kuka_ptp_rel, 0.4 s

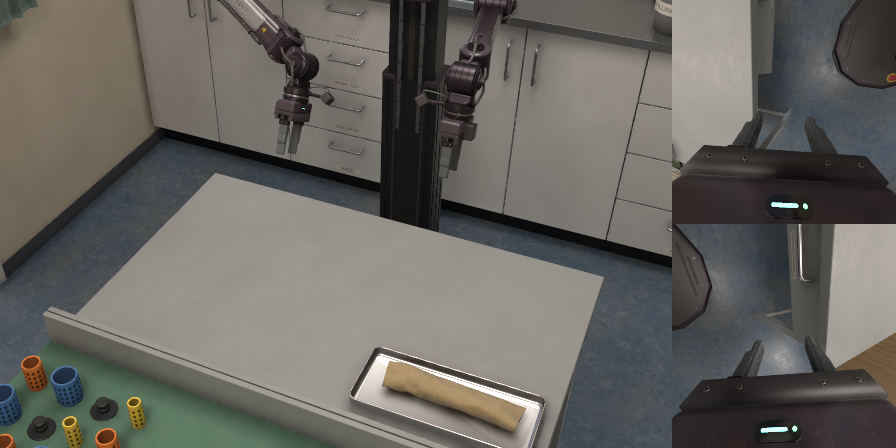R joints 36 58 -110 116 22 -57 -7, 316 -185 870, 50 1 -86, 86 0 50, 60. L joints -37 -5 6 127 -7 -72 -90, 330 238 936, 31 0 -95, -95 0 -31, 61. Torso joints 905. Base. Camera 1916 694 2069, -71 -33 -62, -41 91 -1

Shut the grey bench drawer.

R: PTP_REL {A1 -0.01, A2 0.14, A3 0.20, A4 0.07, A5 -0.59, A6 -0.01, A7 0.37}
L: PTP_REL {A1 -0.15, A2 0.23, A3 -0.22, A4 0.09, A5 0.20, A6 0.07, A7 0.12}
